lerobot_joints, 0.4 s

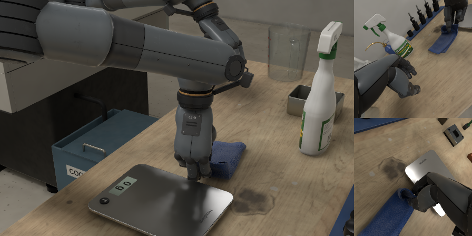R joints 93 79 -107 88 -78 75 -36, 556 -309 33, 25 40 -88, -44 -76 -47, 2, tips 18 39 122, 24 58 124, 6 57 123, -14 43 57. L joints 71 31 -53 79 74 -67 1, 670 -33 105, -3 2 -100, -57 82 3, 30, tips 17 -23 124, 26 -70 125, 6 -70 125, -15 -70 121. Torso joints 622. Camera 323 -1056 536, 21 87 -45, 97 -24 -1
{"right_j1.pos": 92.5, "right_j2.pos": 78.6, "right_j3.pos": -106.6, "right_j4.pos": 88.3, "right_j5.pos": -77.9, "right_j6.pos": 75.1, "right_j7.pos": -36.5, "right_grip.pos": 2, "right_thumb_x.pos": 17.5, "right_thumb_y.pos": 39.0, "right_thumb_z.pos": 122.0, "right_index_x.pos": 24.5, "right_index_y.pos": 57.9, "right_index_z.pos": 124.1, "right_middle_x.pos": 5.6, "right_middle_y.pos": 56.7, "right_middle_z.pos": 123.4, "right_ring_x.pos": -13.6, "right_ring_y.pos": 42.9, "right_ring_z.pos": 56.6, "left_j1.pos": 71.3, "left_j2.pos": 31.1, "left_j3.pos": -52.9, "left_j4.pos": 78.6, "left_j5.pos": 74.2, "left_j6.pos": -66.7, "left_j7.pos": 0.9, "left_grip.pos": 31, "left_thumb_x.pos": 16.8, "left_thumb_y.pos": -23.5, "left_thumb_z.pos": 123.7, "left_index_x.pos": 25.6, "left_index_y.pos": -69.9, "left_index_z.pos": 124.6, "left_middle_x.pos": 5.6, "left_middle_y.pos": -69.7, "left_middle_z.pos": 124.7, "left_ring_x.pos": -14.6, "left_ring_y.pos": -69.8, "left_ring_z.pos": 120.8, "t1.pos": 621.6}

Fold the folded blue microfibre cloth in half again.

{"right_j1.pos": 85.6, "right_j2.pos": 89.8, "right_j3.pos": -102.5, "right_j4.pos": 92.3, "right_j5.pos": -67.5, "right_j6.pos": 62.4, "right_j7.pos": -52.1, "right_grip.pos": 0, "right_thumb_x.pos": 18.0, "right_thumb_y.pos": 47.5, "right_thumb_z.pos": 119.5, "right_index_x.pos": 24.5, "right_index_y.pos": 53.2, "right_index_z.pos": 122.5, "right_middle_x.pos": 5.6, "right_middle_y.pos": 53.1, "right_middle_z.pos": 121.8, "right_ring_x.pos": -13.5, "right_ring_y.pos": 43.0, "right_ring_z.pos": 56.6, "left_j1.pos": 71.3, "left_j2.pos": 31.2, "left_j3.pos": -52.9, "left_j4.pos": 78.8, "left_j5.pos": 74.2, "left_j6.pos": -66.7, "left_j7.pos": 1.0, "left_grip.pos": 31, "left_thumb_x.pos": 16.8, "left_thumb_y.pos": -24.0, "left_thumb_z.pos": 123.5, "left_index_x.pos": 25.5, "left_index_y.pos": -70.0, "left_index_z.pos": 124.6, "left_middle_x.pos": 5.6, "left_middle_y.pos": -69.8, "left_middle_z.pos": 124.7, "left_ring_x.pos": -14.3, "left_ring_y.pos": -69.9, "left_ring_z.pos": 120.8, "t1.pos": 621.7}
